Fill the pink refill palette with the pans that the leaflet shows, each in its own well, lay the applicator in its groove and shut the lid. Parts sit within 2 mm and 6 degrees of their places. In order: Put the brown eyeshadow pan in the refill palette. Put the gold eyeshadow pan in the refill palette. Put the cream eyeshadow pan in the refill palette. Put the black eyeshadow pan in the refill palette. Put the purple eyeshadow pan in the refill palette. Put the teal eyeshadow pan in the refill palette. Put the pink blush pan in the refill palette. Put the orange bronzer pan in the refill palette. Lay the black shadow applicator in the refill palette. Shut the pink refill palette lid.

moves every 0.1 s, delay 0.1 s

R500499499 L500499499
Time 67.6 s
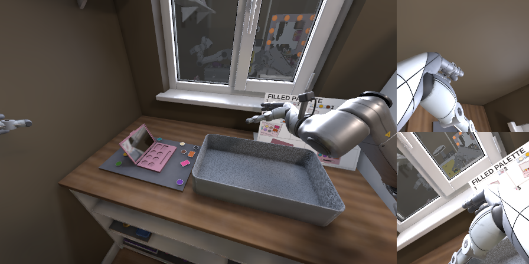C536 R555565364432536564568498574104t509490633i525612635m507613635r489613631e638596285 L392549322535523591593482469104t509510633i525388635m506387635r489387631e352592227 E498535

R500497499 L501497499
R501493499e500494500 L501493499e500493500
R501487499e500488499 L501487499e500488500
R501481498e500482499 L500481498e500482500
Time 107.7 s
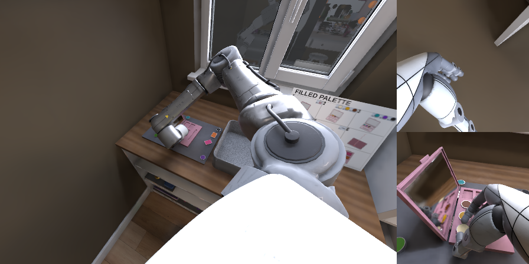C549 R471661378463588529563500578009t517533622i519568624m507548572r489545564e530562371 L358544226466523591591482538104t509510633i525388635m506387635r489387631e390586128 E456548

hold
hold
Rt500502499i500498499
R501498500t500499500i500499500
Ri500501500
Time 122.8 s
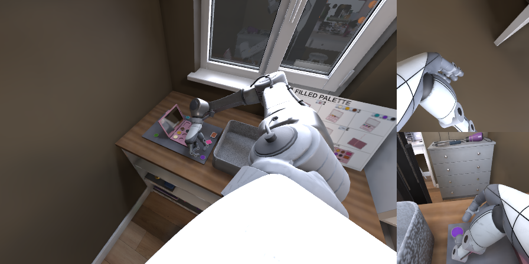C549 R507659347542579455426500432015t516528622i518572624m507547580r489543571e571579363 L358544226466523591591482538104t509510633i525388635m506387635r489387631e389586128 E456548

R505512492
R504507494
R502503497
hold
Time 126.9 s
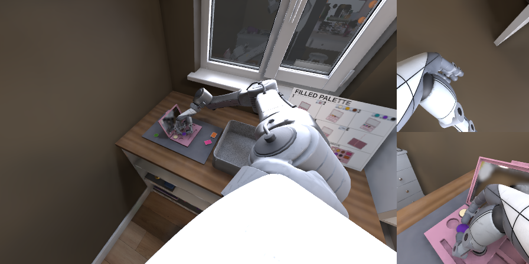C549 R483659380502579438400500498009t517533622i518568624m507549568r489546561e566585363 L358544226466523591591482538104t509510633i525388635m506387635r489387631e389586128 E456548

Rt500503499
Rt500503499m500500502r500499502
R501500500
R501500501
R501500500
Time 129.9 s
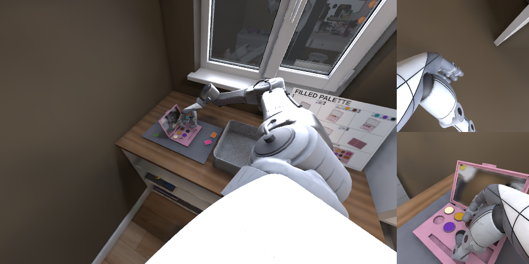C549 R490655392489579440402500518015t516529622i518573624m507547580r489544571e573582362 L358544226466523591591482538104t509510633i525388635m506387635r489387631e389586128 E456548

R514493532501518500500
R510494534501518500500
R502497538500517500500
R495501540500516500500
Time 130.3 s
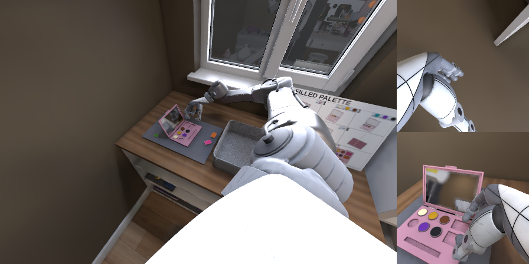C549 R494653407474580446410500543015t516529622i518573624m507547580r489544571e575582361 L358544226466523591591482538104t509510633i525388635m506387635r489387631e389586128 E456548

R491505534500514500500
R490508526500511500500
R492508514500507501500
R494507505500504500500
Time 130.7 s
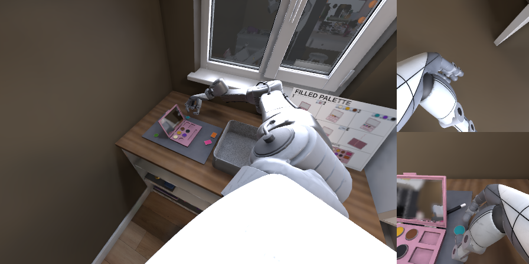C549 R491655421464579450419500559015t516529622i518573624m507547580r489544571e567587362 L358544226466523591591482538104t509510633i525388635m506387635r489387631e389586128 E456548

hold
hold
hold
R499502497
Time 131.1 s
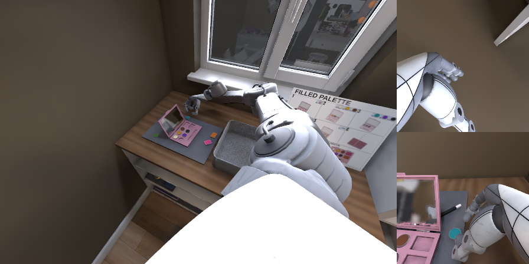C549 R489657422463579451421500561015t516529622i518573624m507547580r489544571e566588362 L358544226466523591591482538104t509510633i525388635m506387635r489387631e389586128 E456548

R497506495
R494511493
R493513491
R494511492
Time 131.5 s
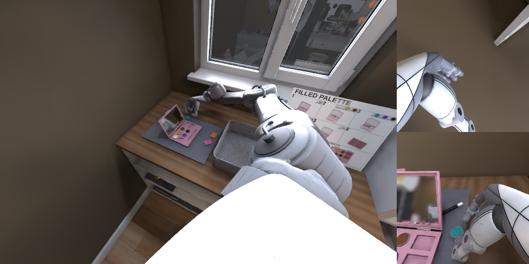C549 R488661420463579451421500561015t516529622i518573624m507547580r489544571e565590361 L358544226466523591591482538104t509510633i525388635m506387635r489387631e389586128 E456548

R496507494
hold
R500500498
hold
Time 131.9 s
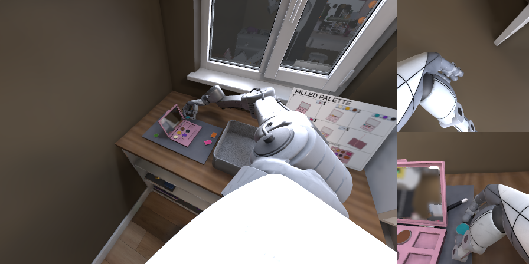C549 R486663418463579451421500561015t516529622i518573624m507547580r489544571e565592361 L358544226466523591591482538104t509510633i525388635m506387635r489387631e389586128 E456548

hold
Rt500503501i500496500
Rt501504501i501495500
Rt501505500i501494500
Rt500501499i500499499
Rt500504499i500496498m500500499
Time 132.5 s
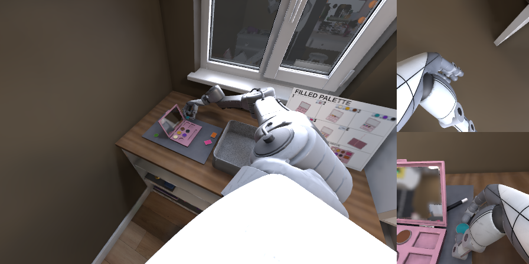C549 R486663418463579451421500561010t517532623i518569624m507547580r489544571e565592361 L358544226466523591591482538104t509510633i525388635m506387635r489387631e389586128 E456548

Rt501507498i501493497m500500497r500500497
Rt500507498m500500496
Rt501505499i501496499m500500496r500500497
Rt500506498i500495498m500500497r500500497
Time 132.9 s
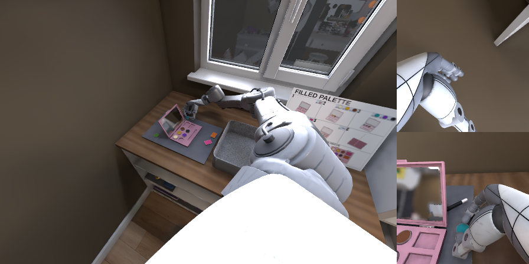C549 R486663418463579451421500561009t517532622i518568623m507547576r489544568e565592361 L358544226466523591591482538104t509510633i525388635m506387635r489387631e389586128 E456548

Ri501494498m500500497r500500497
Rt501508498m500500497r500501497
R500498499i501493498m500500497r500501497
R501495498t501508498i501493497m500500497r500501497
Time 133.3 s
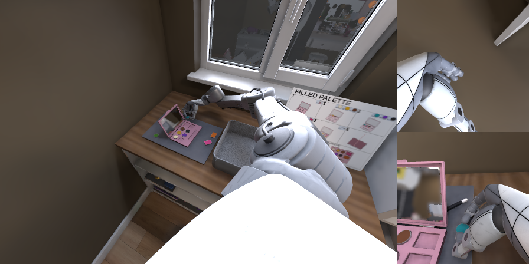C549 R486663418463579451421500561008t517533622i518568624m507547572r489545564e565591361 L358544226466523591591482538104t509510633i525388635m506387635r489387631e389586128 E456548

R504490497500499501500
R509484494501498501500t501505499i501494498m500501497r500501498
R514482487501496500500t500503499i500497499m500501499r500501499
R519484478501492500500t500504499i500496499m500501500r500500501
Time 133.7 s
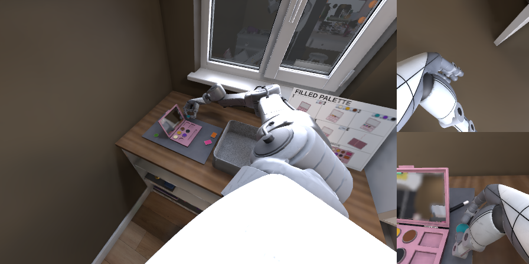C549 R489658415464579451419499558009t517533622i518568624m507548569r489546561e572587360 L358544226466523591591482538104t509510633i525388635m506387635r489387631e389586128 E456548

R516486468500489501500m500500501
R507486460499486500500t500505498i501494497
R495486455499485500500t500506498m500500499r500501499
R486488454499485500500t500507498i501493497r500501498
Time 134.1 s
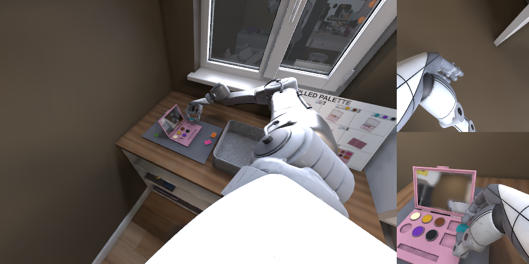C549 R493653400474580445410499543009t517533622i518568624m507548570r489546562e580580359 L358544226466523591591482538104t509510633i525388635m506387635r489387631e389586128 E456548

R480492455499485500500t500508498i501492497m500501498
R477497456499486500500t500508498
R477503459499487500500t500508498
R479507464499489500500t500508498
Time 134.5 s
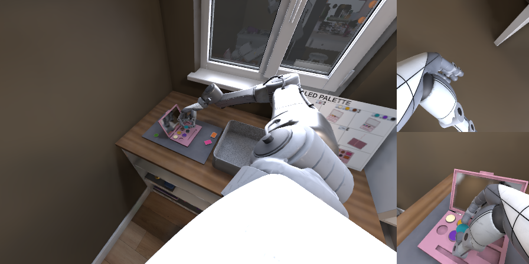C549 R484652381485579441403500524009t517533622i518568624m507549568r489546561e579578360 L358544226466523591591482538104t509510633i525388635m506387635r489387631e389586128 E456548

R484511472499492500500
R489514481500495500500t500505498i501495498
R495513489t500503499i500497499m500500501r500500501
R498510494500499501500m500499502r500499502
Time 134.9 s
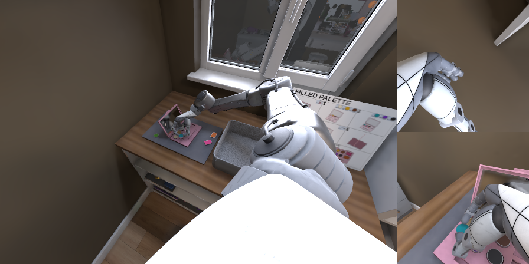C549 R479658372491579440401500516009t517533622i518568624m507549568r489546561e575582361 L358544226466523591591482538104t509510633i525388635m506387635r489387631e389586128 E456548

R500506498t500503499m500499503
Rt500503499m500499503r500499502
R501500499
hold
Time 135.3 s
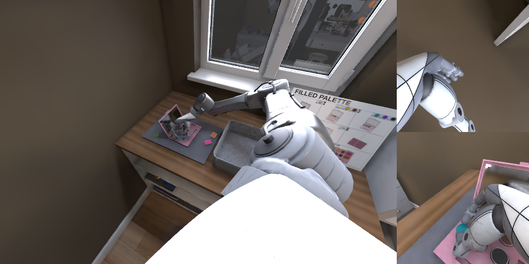C549 R479659372490579439401500515008t517533622i518568624m507547572r489545563e574584361 L358544226466523591591482538104t509510633i525388635m506387635r489387631e389586128 E456548

hold
R500500500
R500501500
R501503499
R501504499
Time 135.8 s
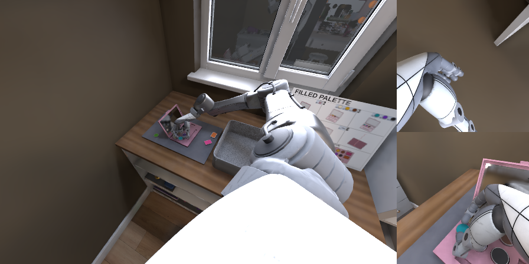C549 R479660372490579439401500515008t517533622i518568624m507547572r489545564e574584360 L358544226466523591591482538104t509510633i525388635m506387635r489387631e389586128 E456548

R501504499
R501503499
R501502499
hold
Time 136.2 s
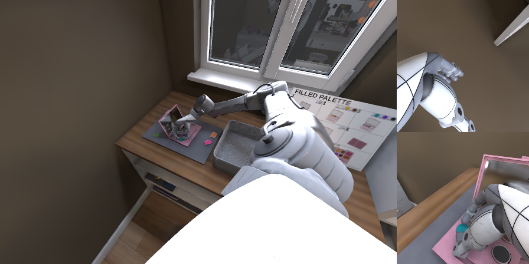C549 R479661372490579439401500515008t517533622i518568624m507547572r489545564e574585360 L358544226466523591591482538104t509510633i525388635m506387635r489387631e389586128 E456548

hold
R500499500
R500498500t500501500i500499500
Rt500499500i500501500
